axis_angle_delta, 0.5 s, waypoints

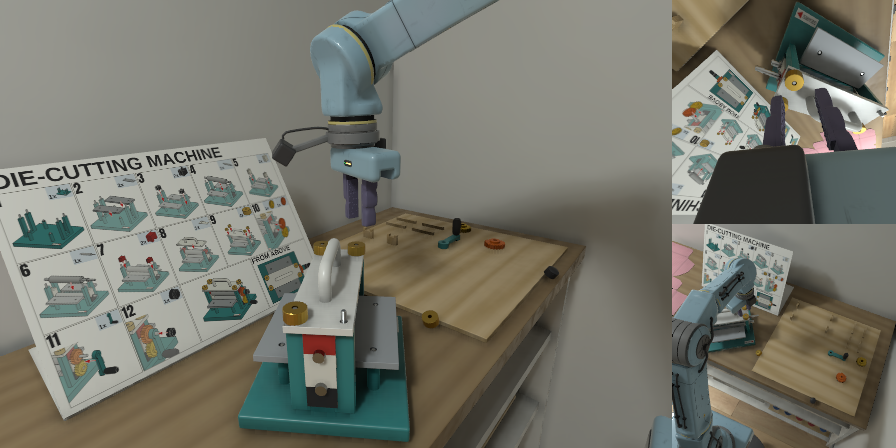R 545 73 188, 0 0 -100, -94 34 0, 31. Base. Camera 227 464 336, 64 -70 -32, -75 -66 -3

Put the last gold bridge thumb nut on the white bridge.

position: -1.8 -1.0 0.0; rotation: -0.05 0.00 1.00 33.7; gripper: 3.5
base: 0.0 0.1 0.0
